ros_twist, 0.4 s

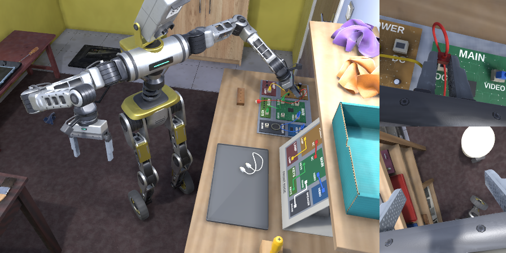R 397 -433 341, 27 -16 -95, -73 -68 -9, 110. L 368 654 79, 47 46 -75, 70 -72 0, 16. Base. Camera 1157 -567 1167, -59 40 -70, 57 82 0

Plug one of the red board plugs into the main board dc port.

right_twist: {linear: {x: 0.000, y: 0.000, z: 0.000}, angular: {x: 0.00, y: 0.00, z: 0.00}}
right_gripper: {position: 0.110}
left_twist: {linear: {x: -0.010, y: 0.010, z: -0.047}, angular: {x: 0.12, y: -0.13, z: -0.01}}
left_gripper: {position: 0.000}
cmd_vel: {linear: {x: 0.000, y: 0.000}, angular: {z: 0.000}}
